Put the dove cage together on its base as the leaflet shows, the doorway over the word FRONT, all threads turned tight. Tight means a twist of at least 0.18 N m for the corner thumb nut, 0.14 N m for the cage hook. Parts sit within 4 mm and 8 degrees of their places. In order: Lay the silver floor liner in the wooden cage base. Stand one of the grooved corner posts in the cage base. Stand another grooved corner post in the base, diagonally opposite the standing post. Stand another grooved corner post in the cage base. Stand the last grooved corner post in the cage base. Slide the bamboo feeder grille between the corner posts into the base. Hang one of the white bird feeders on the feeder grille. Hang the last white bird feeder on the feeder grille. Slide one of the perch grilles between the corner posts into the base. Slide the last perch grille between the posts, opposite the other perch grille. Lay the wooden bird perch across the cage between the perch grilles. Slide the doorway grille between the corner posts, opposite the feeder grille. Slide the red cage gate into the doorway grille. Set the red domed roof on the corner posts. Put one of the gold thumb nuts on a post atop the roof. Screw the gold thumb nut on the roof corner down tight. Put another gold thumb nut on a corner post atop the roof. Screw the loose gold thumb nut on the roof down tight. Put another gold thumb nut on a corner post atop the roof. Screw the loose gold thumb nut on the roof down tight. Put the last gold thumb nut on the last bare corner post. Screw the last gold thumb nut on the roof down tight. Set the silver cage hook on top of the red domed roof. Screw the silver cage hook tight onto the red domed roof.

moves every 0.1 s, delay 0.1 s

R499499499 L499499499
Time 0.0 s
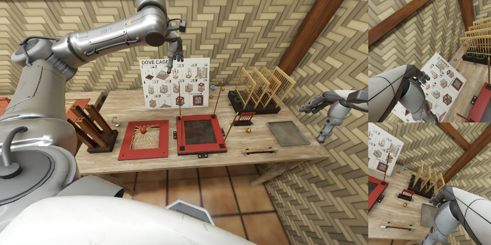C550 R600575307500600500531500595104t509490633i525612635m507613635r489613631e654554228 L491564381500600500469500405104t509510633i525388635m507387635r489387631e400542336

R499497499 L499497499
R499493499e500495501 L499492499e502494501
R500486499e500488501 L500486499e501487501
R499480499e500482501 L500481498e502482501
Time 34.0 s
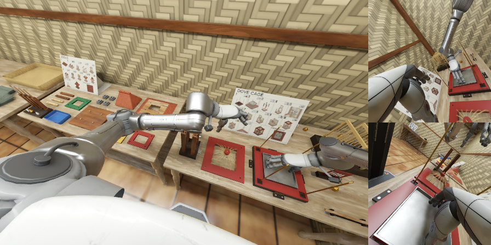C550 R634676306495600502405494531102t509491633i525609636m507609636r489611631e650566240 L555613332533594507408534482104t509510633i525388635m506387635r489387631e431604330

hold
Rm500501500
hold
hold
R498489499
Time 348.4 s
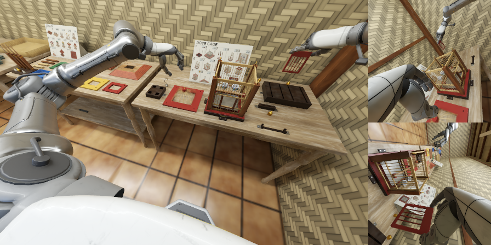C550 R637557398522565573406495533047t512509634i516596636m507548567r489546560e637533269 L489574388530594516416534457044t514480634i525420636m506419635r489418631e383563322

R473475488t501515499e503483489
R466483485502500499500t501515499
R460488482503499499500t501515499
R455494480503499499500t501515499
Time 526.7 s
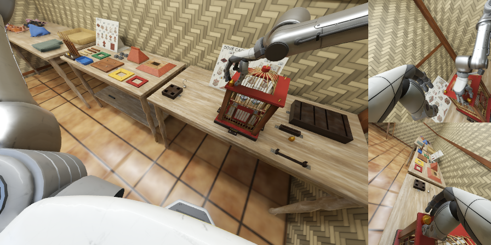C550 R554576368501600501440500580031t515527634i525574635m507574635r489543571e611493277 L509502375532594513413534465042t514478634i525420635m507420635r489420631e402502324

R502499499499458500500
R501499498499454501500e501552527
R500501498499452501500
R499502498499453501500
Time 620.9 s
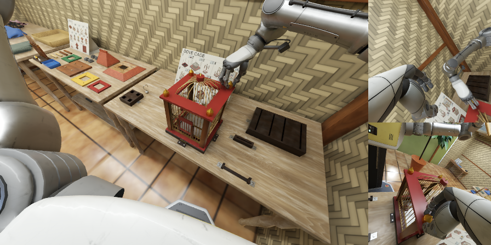C550 R550578364501600499400501492016t515532634i526564635m506564634r489547560e611525293 L509502375532594513413534465042t514478634i525420635m507420635r489420631e401502323

R501499498501551501500t499524492
R500499499501548501500t498524492i497490496
R500499499501544501500t498523493i498491497m500489495e486446480
R500499499501538500500t498523493i498491497
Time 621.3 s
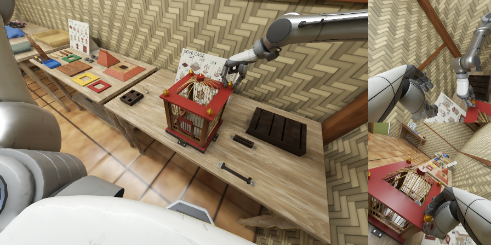C550 R550578364500600499421501561016t515532634i525564635m506564634r489547560e618508281 L509502375532594513413534465042t514478634i525420635m507420635r489420631e401502324

R500499498501534500500t498523493
R500499498501531500500t498522493e478473495
R500499497501530500500t498522493m499490495
R500499498501535500500t498520493i498492497
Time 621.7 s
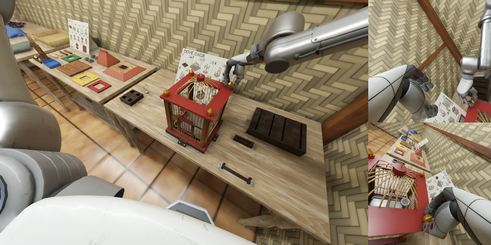C550 R551578364500600499461501592016t515532634i526564635m507565635r489547560e608488275 L509502375532594513413534465042t514478634i525420635m507420635r489420631e402502323

R500499498501544500500t498520494
R500499498501550499500t498520494i498491497m500489495
R500499499500551499500t498521493i498489496m500488494e457490519
R500499499500548499500t498521493
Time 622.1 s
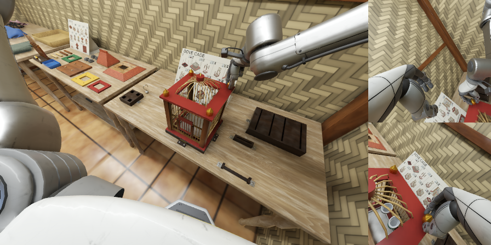C550 R551578364499600500526500597016t516533634i526565635m507565635r489547560e601487279 L509502375531594513413534465042t514478634i525420635m507420635r489420631e401502323

R500499498500541499500t498521493m499488495
R500499498500528499500t498521493
R500498498500513499500t498521493
Rt498521493
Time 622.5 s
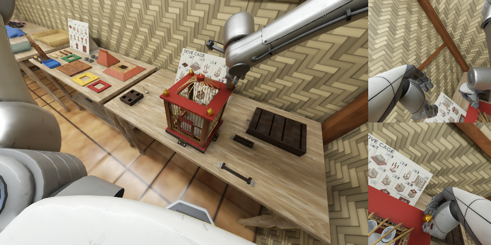C550 R551578364499600500570501571016t516533634i526564635m506565635r489547560e586484284 L509502375532594513413534465042t514478634i525420635m507420635r489420631e402502323

R500499498t498521493
Rt497521493
Rt498511497i498495498m500494497
R499499498500499500500t500499500i500499500m500499500
R499499497500497500500i500501500m500501500
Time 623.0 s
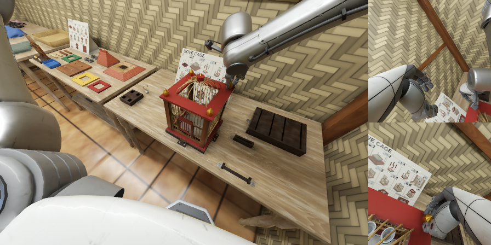C550 R551578364500600500571500570016t516532634i526565635m506565635r489547560e584484285 L509502375532594513413534465042t514478634i525420635m507420635r489420631e402502323

R499499497500495500500t500499500e500500500
R499498497500491500500t500499500m500500499
R499497498500485500500t500498500i500500499
R500496498500475500500t499495500i500503499m500503499
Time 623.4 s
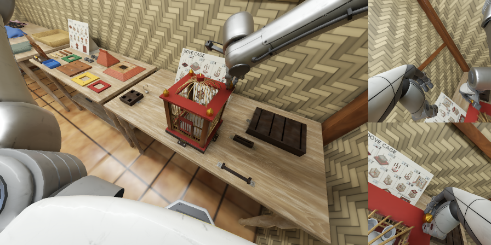C550 R550577363500600500565500576021t515531634i527568636m506569636r489547560e586483284 L509502375532594513413534465042t514478634i525420635m507420635r489420631e402502323

R501495498500462500500t499496500i499506499m500505499r500498505e538507487
R502495498500453501500t500498500i499507500m501505499e543511484
R503498498500450501500i499504501m501503500r500499506e541514485
R502499498500452501500i500500501m500500501r500499506
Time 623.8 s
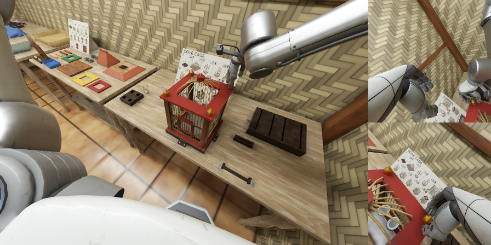C550 R550576363501600499518501598030t515527634i526573635m506574634r489545564e600485278 L509502375532594513413534465042t514478634i525420635m507420635r489420631e402502323

R502499499500457501500m500499501
R501498500501463502500r500499504
R501498500501467501500r500499502
R501499500500467500500
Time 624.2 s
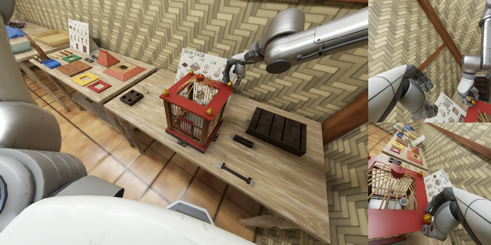C550 R550576363501600500455501589030t515527634i526574636m507574635r489544570e609489274 L509502375532594513413534465042t514478634i525420635m507420635r489420631e401502323

R501499499500464501500
R502499499500459501500
R502500499499454500500e506556527
R500500499499451500500
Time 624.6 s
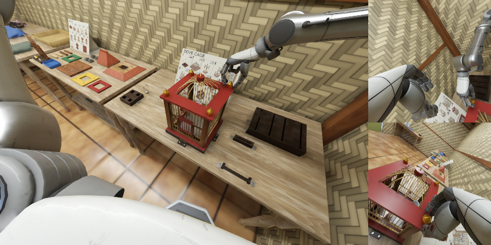C550 R551576364501600501415500552030t515527634i526573636m507574635r489543571e619508279 L509502375531594513413534465042t514478634i525420635m507420635r489420631e401502324

R499501499499450500500e475539536
R499503499499453500500
R499504499498460500500
R500504498498472499500e469513522
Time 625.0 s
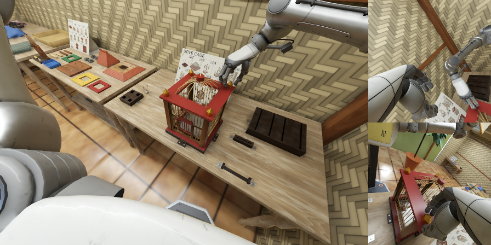C550 R551576364499600502402500482030t515527634i526573636m507574635r489543571e612524292 L509502375531594513413534465042t514478634i525420635m507420635r489420631e401502323

R501502498499486499500
hold
hold
hold
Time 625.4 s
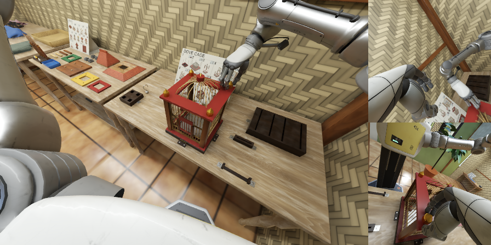C550 R551578364499600500410499457030t515527634i526573636m507573635r489543571e605527298 L509502374532594513413534465042t514478634i525420635m507420635r489420631e402502323

R500499499500501499500t500503500i500496500m500497500
R500499499500502499500t501506500i500494500m500495500
R501499498500504499500t501509500i500494500m500495500
R501499498501507500500t501504500i500494500m500495500
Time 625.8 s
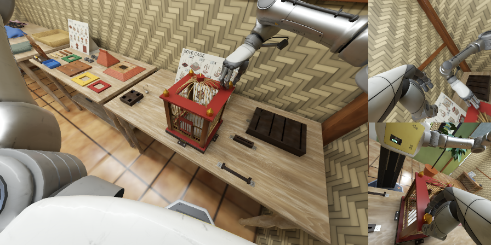C550 R551578364500600500409500459024t515530634i526570636m507570635r489543571e605527298 L509502375532594513413534465042t514478634i525420635m507420635r489420631e402502323

R501499498501512500500t500500499i500499500m500499500
R501500497500519500500t501512497i499494498m500495498r500500498
R501500498500532500500t502524492i498489496m499490495r500500497e524487479
R501499498500544500500t503531488i497486494m499487493r500500497
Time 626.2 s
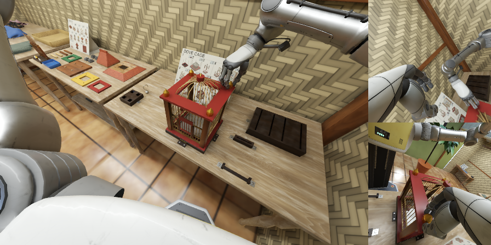C550 R551578364501600500403501476019t515531634i526567636m507567635r489543571e610526294 L509502375532594513413534465042t514478634i525420635m507420635r489420631e402502323

R501499497501550501500t503529489m499487494r500500497e524468469
R501499497502550501500t503529489i497485495m499486494r500500497
R500498498501546501500t503529488r500500497e498452476
R499499498501542501500t503528489r500500497
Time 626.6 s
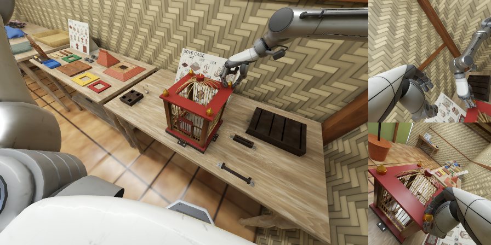C550 R551578364501600500410501545017t516534634i525567635m506567635r489544567e619511282 L509502375532594513413534465042t514478634i525420635m507420635r489420631e401502323

R500499499501536500500t502528490r500501497
R500498498501531500500t502526490i498487495m500488495r500501497
R500499497501531500500t502525491r500501497e480477496
R500499497501533500500t501523492i499488496m500489496r500501498
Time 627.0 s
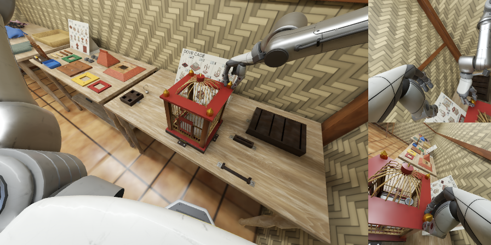C550 R551578364500600499448501585017t516534634i525566635m506567635r489544563e608489276 L509502375532594513413534465042t514478634i525420635m507420635r489420631e402502324

R501499498501539500500t501522492i499489496
R500499498501545500500t501521493m500488495r499502499
R499499498500550500500t501521493e465491517
R499499499500551499500t501520493
